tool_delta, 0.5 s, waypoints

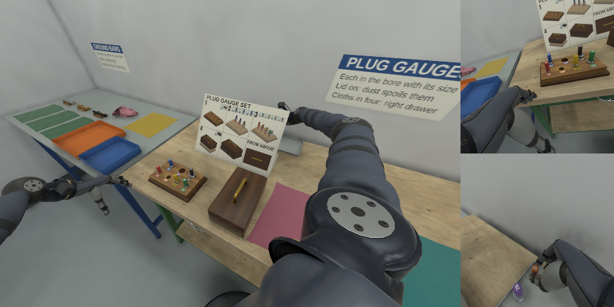R 235 493 776, -53 84 9, 18 0 98, 2, tips 15 35 125, 16 59 125, 6 44 69, -9 40 61, -21 39 55. L -424 507 325, 33 94 -3, -17 3 -98, 96, tips 15 12 123, 21 -106 124, 4 -106 125, -13 -107 122, -28 -104 102. Base. Head -41 41. Camera 1451, 0 66 75, 100 0 0

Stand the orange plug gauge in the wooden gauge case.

R507499487500500500498t502515495i502486495m500500496r500501497l500501497 L500500500 B500500500
